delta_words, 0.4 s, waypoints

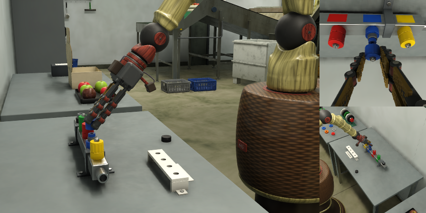R -181 276 1020, -60 76 -25, 38 -1 -92, 33. Camera 1242, 0 23 97, 100 0 0

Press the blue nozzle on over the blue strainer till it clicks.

R right 1 down 10 close 11
